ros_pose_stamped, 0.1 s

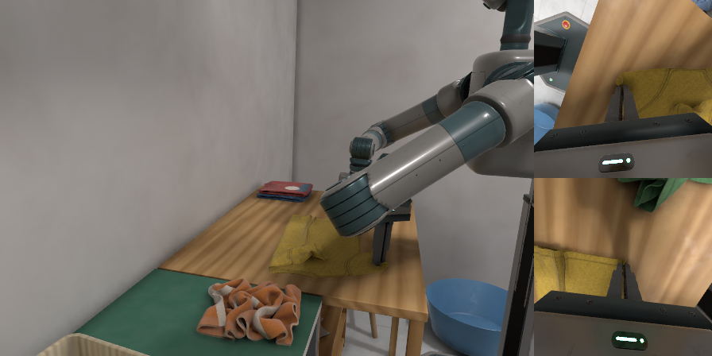R 428 -164 774, 6 1 -100, -100 -7 -6, 5. L 332 126 774, 5 4 -100, 80 59 6, 5. Base. Camera 335 1186 1254, 28 -93 -24, -96 -29 1
right_pose: {position: {x: 0.4283, y: -0.1637, z: 0.7739}, orientation: {x: -0.731, y: 0.681, z: -0.019, w: 0.022}}
right_gripper: {position: 0.0054}
left_pose: {position: {x: 0.3318, y: 0.1259, z: 0.7739}, orientation: {x: 0.450, y: 0.892, z: 0.027, w: 0.014}}
left_gripper: {position: 0.0047}
base: {forward: 0.0000, left: 0.0000, turn_left: 0.000}

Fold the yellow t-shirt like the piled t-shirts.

right_pose: {position: {x: 0.4324, y: -0.1637, z: 0.7711}, orientation: {x: -0.732, y: 0.681, z: -0.018, w: 0.021}}
right_gripper: {position: 0.0063}
left_pose: {position: {x: 0.3342, y: 0.1274, z: 0.7712}, orientation: {x: 0.450, y: 0.892, z: 0.027, w: 0.013}}
left_gripper: {position: 0.0056}
